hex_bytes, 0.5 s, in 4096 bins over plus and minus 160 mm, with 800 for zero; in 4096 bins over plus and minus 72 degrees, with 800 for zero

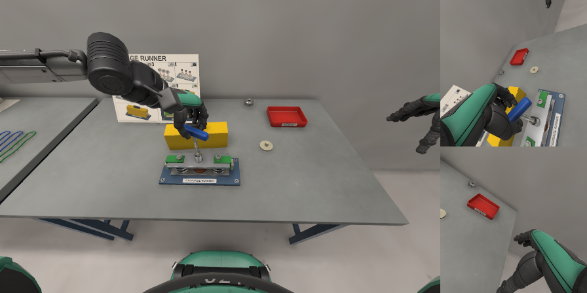R 487 268 279, 0 100 1, 17 -1 99, 96, tips 15 -12 123, 21 106 124, 4 106 125, -13 107 122, -28 104 102. L -73 276 293, 1 100 1, -65 1 -76, 32, tips 15 -26 123, 21 -71 125, 4 -75 125, -12 -75 122, -27 -77 109. Base. Camera 1289, 0 76 65, 100 0 0

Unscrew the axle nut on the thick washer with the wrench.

8008008008008008000008008008008008008008008008008008008008008008008007E680E7F67FA6D19FA8017FB7FD8007FF803800816809800812800801811800800800800
